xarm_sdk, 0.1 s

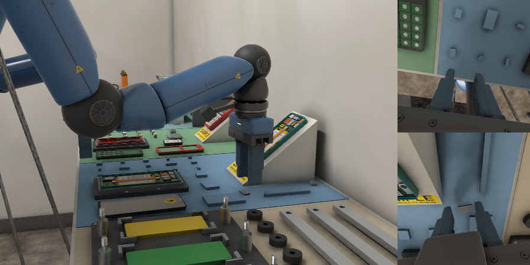R 515 -82 33, 0 0 -100, 18 -98 0, 35. L 187 162 39, 0 0 -100, 1 -100 0, 30. Base. Camera 224 -891 314, 22 95 -22, 97 -23 0
right.set_servo_cartesian([515.3, -82.0, 32.9, -179.9, -0.1, 10.6])
right.set_gripper_position(318)
left.set_servo_cartesian([186.7, 162.2, 38.9, 179.7, 0.0, 0.7])
left.set_gripper_position(271)
base.move(0.0, 0.0, 0.0)

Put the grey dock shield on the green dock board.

right.set_servo_cartesian([512.9, -82.3, 32.6, -180.1, 0.0, 10.6])
right.set_gripper_position(332)
left.set_servo_cartesian([186.3, 162.1, 39.2, 179.8, -0.1, 0.7])
base.move(0.1, 0.2, 0.0)
